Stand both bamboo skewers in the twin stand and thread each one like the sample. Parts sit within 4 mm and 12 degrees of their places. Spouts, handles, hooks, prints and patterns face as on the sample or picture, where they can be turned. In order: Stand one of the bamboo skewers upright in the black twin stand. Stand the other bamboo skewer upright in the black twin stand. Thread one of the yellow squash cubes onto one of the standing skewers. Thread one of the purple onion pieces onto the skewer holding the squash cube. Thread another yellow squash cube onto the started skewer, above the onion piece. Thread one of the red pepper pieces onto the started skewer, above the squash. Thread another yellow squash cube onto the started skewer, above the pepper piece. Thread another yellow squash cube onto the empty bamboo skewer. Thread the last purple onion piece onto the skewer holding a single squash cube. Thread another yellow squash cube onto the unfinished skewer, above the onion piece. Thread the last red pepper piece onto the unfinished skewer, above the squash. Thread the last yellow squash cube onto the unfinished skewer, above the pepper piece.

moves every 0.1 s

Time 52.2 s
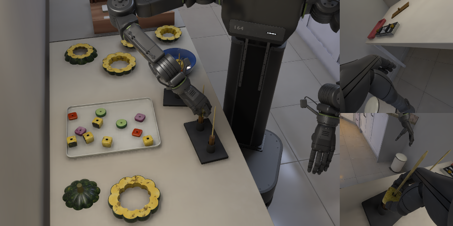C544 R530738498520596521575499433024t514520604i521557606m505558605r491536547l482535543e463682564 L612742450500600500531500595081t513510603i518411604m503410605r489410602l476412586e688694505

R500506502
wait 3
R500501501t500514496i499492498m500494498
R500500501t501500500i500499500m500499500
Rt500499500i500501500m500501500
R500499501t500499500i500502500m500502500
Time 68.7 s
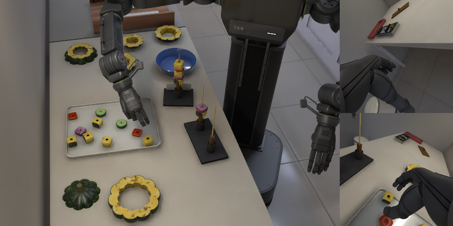C544 R478738490529595508526500404045t513510604i520568605m506568606r491534555l481533549e459679580 L612742450500600500531500595081t513510603i518411604m503410605r489410602l476412586e688694505

R426511491500524501500r500499501e501503498
R428513489500523501500e502503491
R430515488500522501500l500500501e503505483
R435515488499521501500
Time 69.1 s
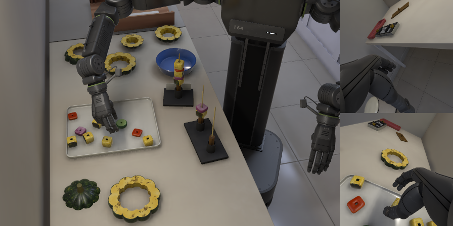C544 R458742487530595502504500400045t513510604i520568605m506568606r491534556l482533550e459681579 L612742450500600500531500595081t513510603i518411604m503410605r489410602l476412586e688694505

R446513489499518501500
R459510492500514501500
R476506495500509501500
hold
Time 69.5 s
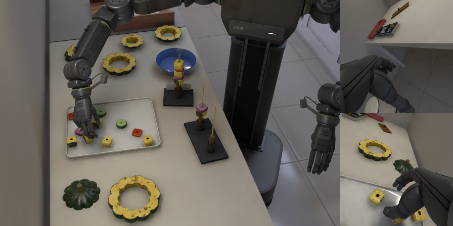C544 R442746484530595496487500401045t513510604i520568605m506568606r491533556l482533550e460683573 L612742450500600500531500595081t513510603i518411604m503410605r489410602l476412586e688694505

hold
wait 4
R501499500
hold
hold
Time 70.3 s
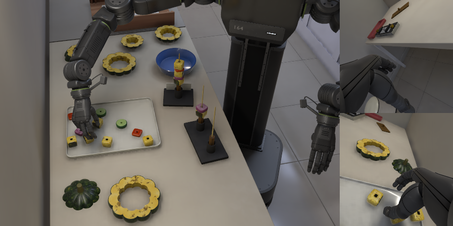C544 R441746483529596496486500401045t513510604i520568605m506568606r491533556l482533550e460683573 L612742450500600500531500595081t513510603i518411604m503410605r489410602l476412586e688694505

hold
R508504499500502500500
R515510498500503500500
R522519498500505500500
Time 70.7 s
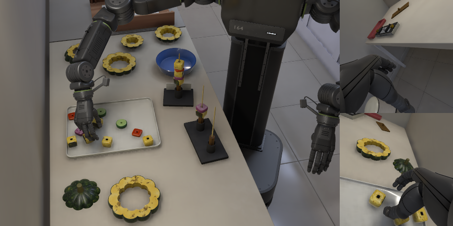C544 R444748483529596495484500401045t513510604i520568605m506568606r491533556l482533550e460683573 L612742450500600500531500595081t513510603i518411604m503410605r489410602l476412586e688694505

R524524498500505500500
R520525498
R514522499
R507514500
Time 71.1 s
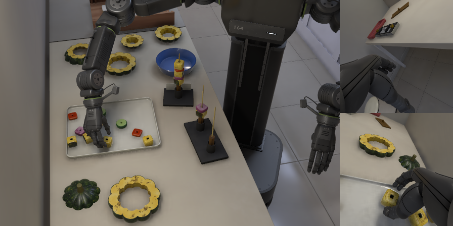C544 R449755482529596494480500402045t513510604i520568605m506568606r491533556l482533550e461685573 L612742450500600500531500595081t513510603i518411604m503410605r489410602l476412586e688694505

hold
R502502501
hold
hold
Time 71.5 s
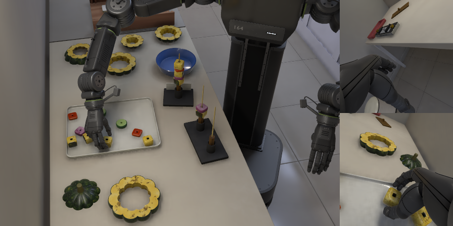C544 R450757482529596494480500402045t513510604i520568605m506568606r491533556l482533550e461686573 L612742450500600500531500595081t513510603i518411604m503410605r489410602l476412586e688694505

hold
Rt499506500i500494500m500494500
R500500501t499512500i500489500m500488500
R500501501t500512500i500488500m500487500
Rt500511500i500488500m500487500
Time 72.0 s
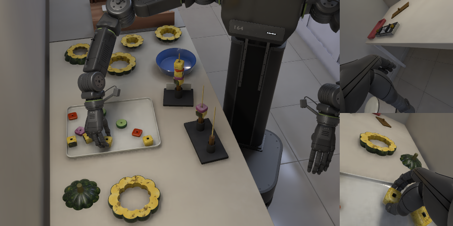C544 R450757482529596494480500402028t512518604i520559606m506559606r491533556l482533550e461686573 L612742450500600500531500595081t513510603i518411604m503410605r489410602l476412586e688694505

Rt500501500i500499500m499498499
R501500501t501510498i499498499m499497498r500501498l501500499
R501499501t502518495i498495497m499495496r500500497l501500498
R501496500t502519495i499493498m500493497
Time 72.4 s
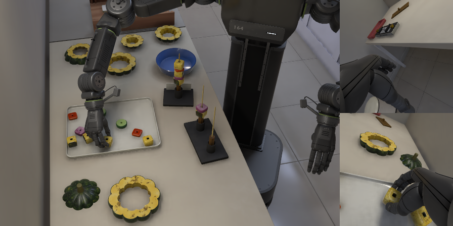C544 R450757482529596494480500402026t513519604i520558605m505558605r491534554l482533549e461687573 L612742450500600500531500595081t513510603i518411604m503410605r489410602l476412586e688694505

R504487501t501519495i499489498m500489497r500500498l501500498
R510477502i499489497r500500498l500500498
R524467505500496500500r500500498e495480514
R539461508500491500500i499490497r500500498l500500498e494478515
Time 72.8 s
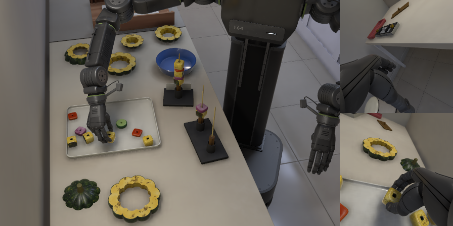C544 R454750482529596495482500402026t513519604i520557605m506557606r492533551l482533547e460683575 L612742450500600500531500595081t513510603i518411604m503410605r489410602l476412586e688694505

R552459510500485500500e495478515
R560459511500482500500r500500498l500501498e497484515
R563459510500481500500e498487509
R563458510500480500500e498487506
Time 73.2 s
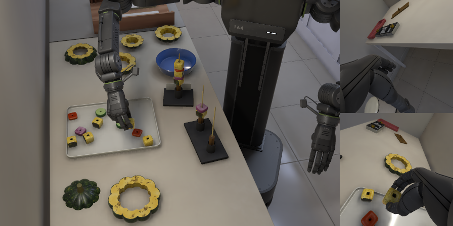C544 R472737485529596500500500400026t513519604i520557605m506557606r492533549l482534545e458677581 L612742450500600500532500595081t513510603i518411604m503410605r489410602l476412586e688693505

R563457509500480499500r500501498l500501498
R562456509500479499500
R562455509500479499500
R562455510500479499500
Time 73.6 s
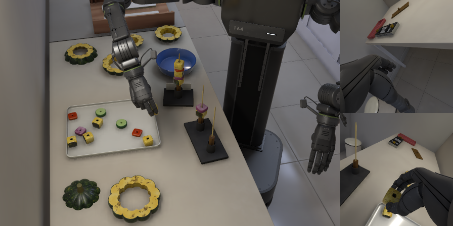C544 R492724488528596506522499403026t513519604i520557605m506557606r492534548l481535543e458673581 L612742450500600500531500595081t513510603i518411604m503410605r489410602l476412586e688694505

R562454511500480499500r500501499
R561455511501480500500
R560456511501480500500
R557458511501481500500
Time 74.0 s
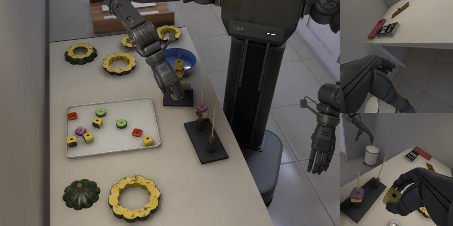C544 R511709491526596512543500410026t513519604i520557605m506557606r492535547l481535543e459670576 L612742450500600500531500595081t513510603i518411604m503410605r489410602l476412586e688694505

R547465510500484499500e505484480
R536473508500488499500e505488482
R522483506500492499500e503493489
Re502497493
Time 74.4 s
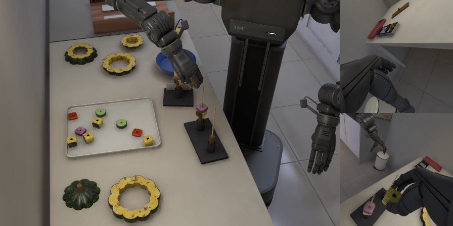C544 R522701494524596516554500416026t513519604i520557605m506557606r492535547l481535543e460666570 L612742450500600500532500595081t513510603i518411604m503410605r489410602l476412586e688694505

hold
hold
hold
R505500504t501520494m499490496r500501500
R510501508t501521493i498490497m499489495
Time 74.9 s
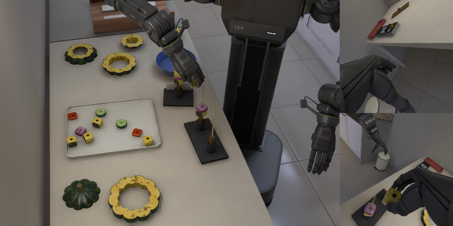C544 R523701494524596516555500417025t512519604i520557605m506557606r492535547l481535543e461665570 L612742450500600500531500595081t513510603i518411604m503410605r489410602l476412586e688694505

R516502511
R518503513t501522494
R516503512
R513504509
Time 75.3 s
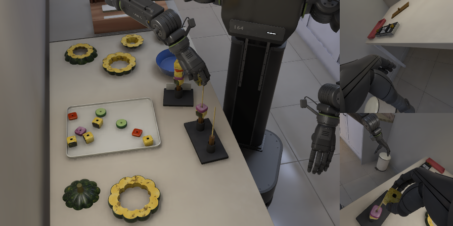C544 R527702497524596516555500416025t512519604i520557605m505557605r492536547l481535543e461665570 L612742450500600500531500595081t513510603i518411604m503410605r489410602l476412586e688694505

R508505506
R505507504
R502508502
R500510502
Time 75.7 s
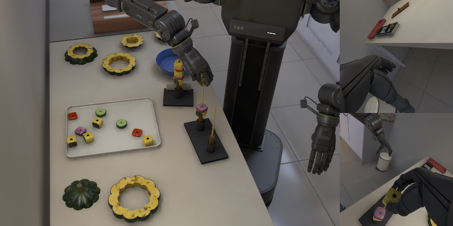C544 R530704498524596516555500416025t512519605i520557605m505557605r492536547l481535543e461666570 L612742449500600500531500595081t513510603i518411604m503410605r489410602l476412586e688694505

R500512501
R500513501
R500514501
R500515501
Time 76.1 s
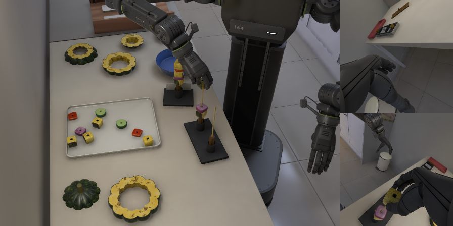C544 R530707498525596516555500417025t512519605i520557605m505557605r492536547l481535543e460667570 L612742450500600500531500595081t513510603i518411604m503410605r489410602l476412586e688694505

R500513501
hold
hold
hold
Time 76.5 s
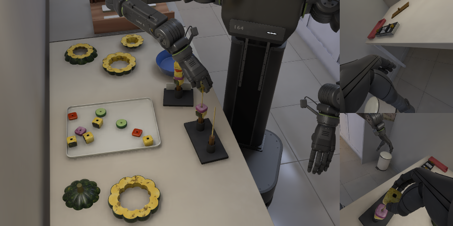C544 R530710498525596516555500417025t512519605i520557605m505557605r492536547l481535543e460668570 L612742450500600500531500595081t513510603i518411604m503410605r489410602l476412586e688694505

hold
R500509501
R500518501
R500529501
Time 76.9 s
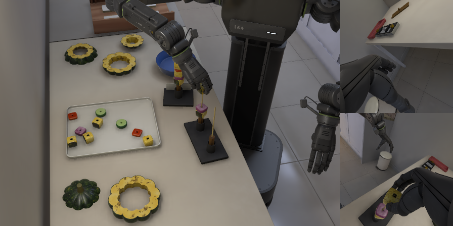C544 R530713498524596516555500417025t512519605i520557605m505557605r492536547l481535543e460669569 L612742450500600500531500595081t513510603i518411604m503410605r489410602l476412586e688694505

R500535501e501510497
R500539502t501522493i499490498m500490497e501510496
R500539502
R500535502
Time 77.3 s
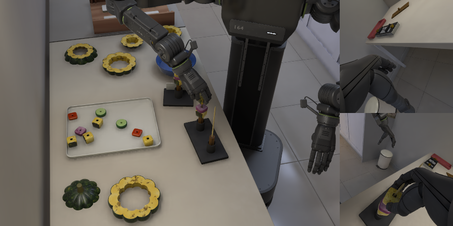C544 R530724498525596516555500417025t512519604i520557605m505557605r492536547l481535543e461672569 L612742450500600500531500595081t513510603i518411604m503410605r489410602l476412586e688694505

R500528502
R500519501
hold
hold
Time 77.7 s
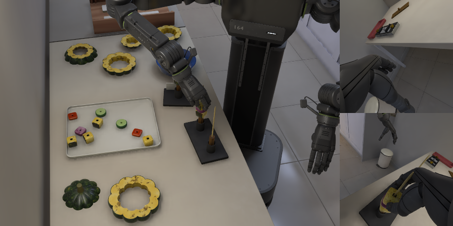C544 R530730498525596516555500417025t512520604i520557606m506558605r492536547l481535543e461675568 L612742450500600500531500595081t513510603i518411604m503410605r489410602l476412586e688694505

hold
R500501501t500516496i499492498m500492497
R500500501t500505499i500497499m500497499
R499499501t500499500i500501500m500501500
Rt500499500m500501500
R500498501t500499500i500502500m500502500
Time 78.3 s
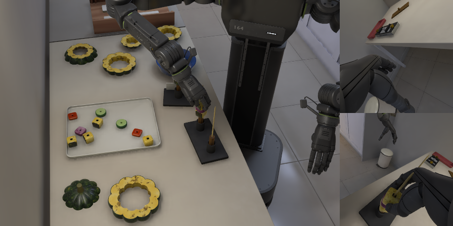C544 R530729498525596516555500416029t512517604i520559606m506559606r492536547l481535543e461675568 L612742449500600500531500595081t513510603i518411604m503410605r489410602l476412586e688694505

R499497501t500499500i500502500m500502500
R494492499t500495500i500507500m500506500r500499501l500500501
R485489498500501500500t500492500i500509500m500509500r500498503
R470494496500506501500t500494500r500498505l501498504
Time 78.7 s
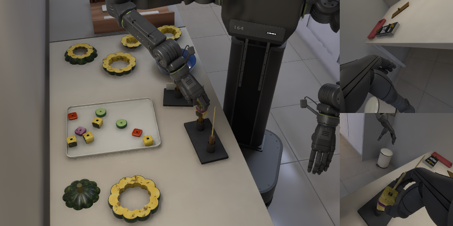C544 R527727498525596516555500416043t512511604i520567606m506567606r492534549l481535544e460674569 L612742449500600500531500595081t513510603i518411604m503410605r489410602l476412586e688694505

R456504496500513502500l501497504
R447515497499519502500m499501500l501499504
R444523499499523503500r500500502l500500503
R443526500499525503500
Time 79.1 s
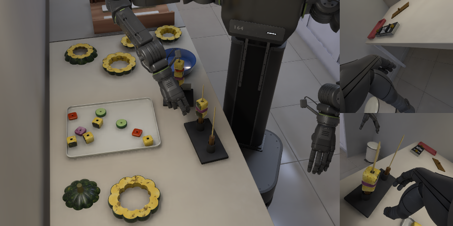C544 R511732496525596510536501407047t512510604i520569606m505569606r492534553l482533548e459675578 L612742450500600500532500595081t513510603i518411604m503410605r489410602l476412586e688694505

R443526500500526503500r500500502
R442525501500526503500r500500502l500500501
R442524502500526503500
R441522503499525504500e499500517
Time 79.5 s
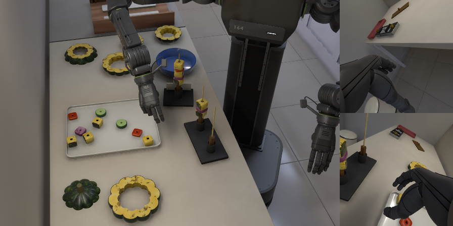C544 R492740496525597503508501400047t512509604i520569606m505569606r492534555l482533550e458677586 L612742450500600500531500595081t513510603i518411604m503410605r489410602l476412586e688694505

R442520503499525504500r500500501
R442518503499525504500
R446517504500524503500
R455513503499520503500
